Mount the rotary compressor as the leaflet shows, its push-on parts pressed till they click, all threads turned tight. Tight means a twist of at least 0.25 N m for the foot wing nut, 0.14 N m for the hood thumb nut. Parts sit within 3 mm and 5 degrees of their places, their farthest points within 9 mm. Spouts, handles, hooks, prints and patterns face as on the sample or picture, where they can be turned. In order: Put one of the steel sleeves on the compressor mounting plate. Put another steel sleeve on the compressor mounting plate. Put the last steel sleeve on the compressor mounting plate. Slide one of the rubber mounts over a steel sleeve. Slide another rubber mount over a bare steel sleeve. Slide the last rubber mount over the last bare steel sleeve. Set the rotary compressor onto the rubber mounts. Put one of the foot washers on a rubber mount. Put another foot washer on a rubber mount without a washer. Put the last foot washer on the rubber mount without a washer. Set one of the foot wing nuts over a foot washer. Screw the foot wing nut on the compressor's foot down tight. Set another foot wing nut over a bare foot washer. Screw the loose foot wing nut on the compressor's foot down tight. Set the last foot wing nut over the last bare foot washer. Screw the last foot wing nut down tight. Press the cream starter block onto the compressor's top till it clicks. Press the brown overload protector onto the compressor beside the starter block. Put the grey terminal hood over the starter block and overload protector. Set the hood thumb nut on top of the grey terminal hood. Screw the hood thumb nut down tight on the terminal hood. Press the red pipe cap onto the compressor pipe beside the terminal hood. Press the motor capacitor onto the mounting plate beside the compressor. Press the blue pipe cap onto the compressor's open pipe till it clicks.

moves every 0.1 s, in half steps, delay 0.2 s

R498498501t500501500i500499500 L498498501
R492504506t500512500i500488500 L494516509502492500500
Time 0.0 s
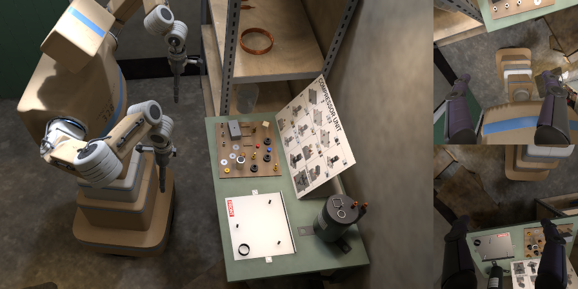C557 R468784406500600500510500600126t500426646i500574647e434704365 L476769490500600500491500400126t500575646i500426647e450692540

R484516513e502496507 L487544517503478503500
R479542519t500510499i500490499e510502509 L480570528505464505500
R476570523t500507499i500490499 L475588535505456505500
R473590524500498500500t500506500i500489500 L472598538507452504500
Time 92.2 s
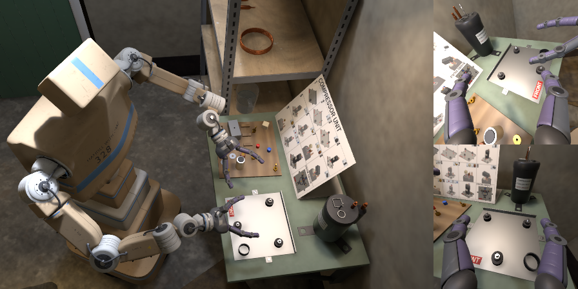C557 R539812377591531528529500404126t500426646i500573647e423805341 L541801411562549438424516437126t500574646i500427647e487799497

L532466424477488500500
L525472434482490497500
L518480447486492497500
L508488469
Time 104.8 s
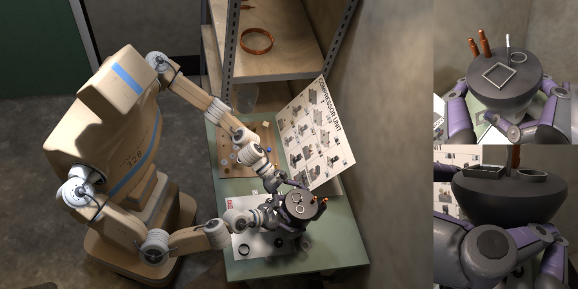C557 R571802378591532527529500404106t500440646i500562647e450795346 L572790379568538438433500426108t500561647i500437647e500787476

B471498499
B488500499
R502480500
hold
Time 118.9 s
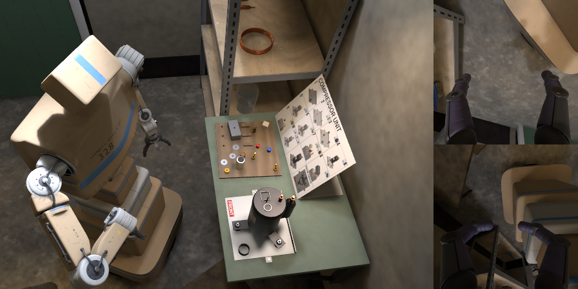C557 R429876383508599515410500544040t500472630i500528630e416790321 L436943526508600504411509455126t500574646i500427647e411823543

R500494500 L498496500
R500488500e490500499 L500488500e498492500
R498478500e485494500 L500478500e493482494
R498470500e487482501 L500470500e490472489
R498460501e489472501 L498460500e486464490
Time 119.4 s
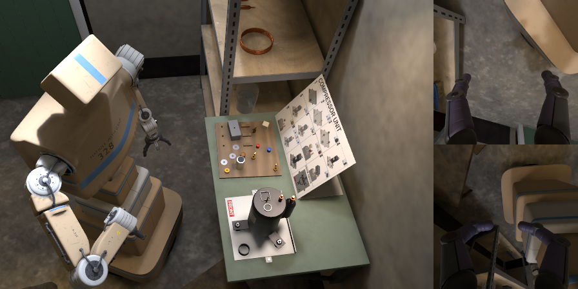C557 R429874383508598515410500544040t500472630i500528630e415790321 L436941526508600504411509455126t500574646i500427647e410821543

R500450502e491464502 L500452500e485458494
R500442500e496458501 L500442500e482452499
R500448500e496460501 L498448500e486454498
R498458501e493464502 L500456500e493460494
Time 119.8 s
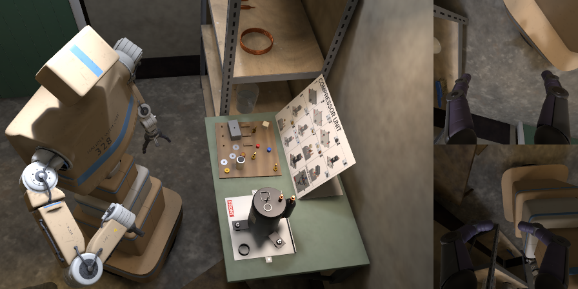C557 R429863383508598515410500544040t500472630i500528630e413782322 L436931526508600503411509455126t500574646i500427647e406812542

R498458501e493464502 L500458502e494460492
R500456500e494462500 L498458501e493460494
R500454500e496460501 L498456500e493458496
R498458500e496462501 L500458500e495460495
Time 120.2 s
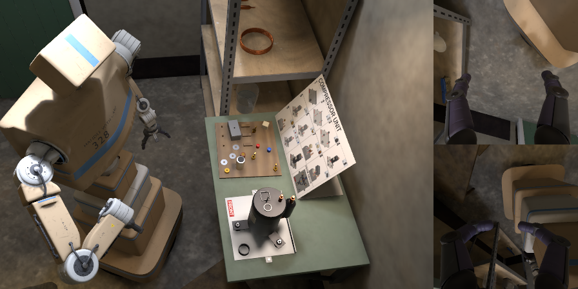C557 R430854383508598515410500544040t500472630i500528630e412774322 L436922526508600504411509455126t500574646i500427647e405803541

R498456501e496462501 L498456500e493458496
R498456501e496462501 L498456500e493460494
R498456501e496462501 L500456500e493460494
R498458500e494464500 L500458500e495460495
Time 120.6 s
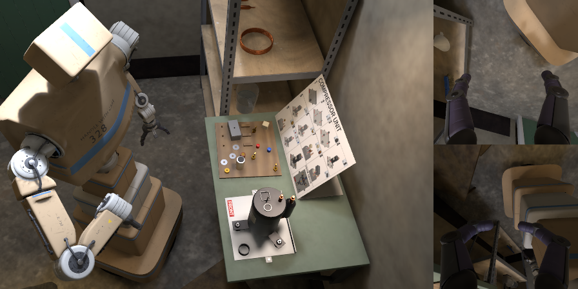C557 R429844383508598515410500544040t500472630i500528630e411766322 L436912526508600504411509455126t500574646i500427647e403794540

R498458500e496464501 L498456500e495460495
R498460500e496464501 L498460501e497460495
R500458502e496462501 L498458501e497460495
R500454502e496462501 L500456502e495458495
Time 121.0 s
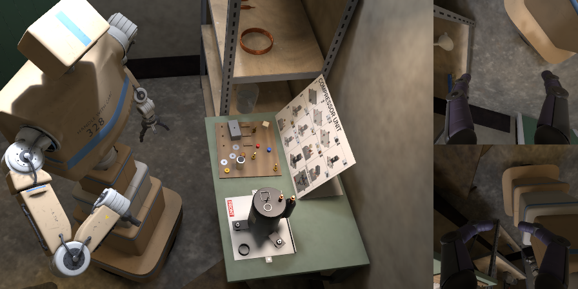C557 R429837383508599515410500544040t500472630i500528630e410758322 L436904526508600504411509455126t500574646i500427647e402786539

R498456501e496462501 L498456500e496458493
R498456500e496462501 L498456500e494458492
R498456500e496462501 L498456500e494458492
R498456500e496464501 L500456502e494458492
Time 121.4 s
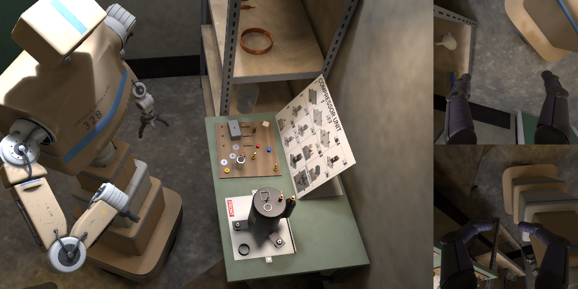C557 R429828383508598515410500544040t500472630i500528630e409750323 L436895526508600503411509455126t500574646i500427647e401777538

R498458501e493466502 L498460501e496460491
R498464501e491468502 L498466501e500464485
R498474501e489476503 L500474500e502472484
R498486500e491490502 L500484500e499486487
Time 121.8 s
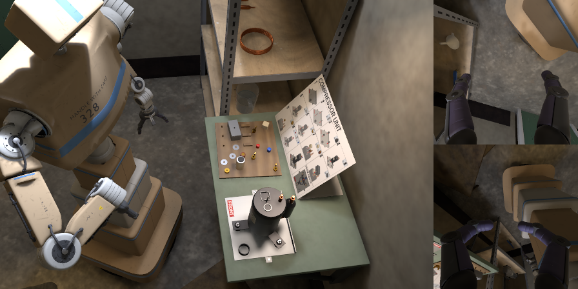C557 R429820383508598515410500544040t500472630i500528630e408743323 L435887526508600504411509455126t500574646i500427647e401769535

Re496500501
hold
R498496501
hold
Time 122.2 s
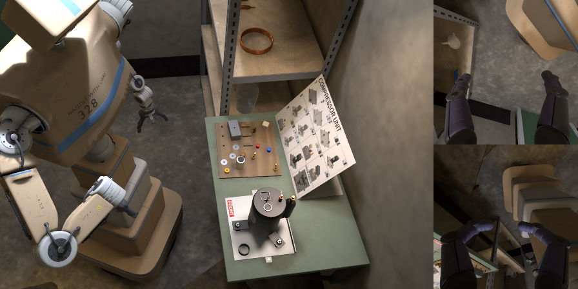C557 R429818383508598515410500544040t500472630i500528630e406742323 L436885526508600504411509455126t500574646i500427647e401767534

hold
B501500502
B505502510
B510504521
B516505533
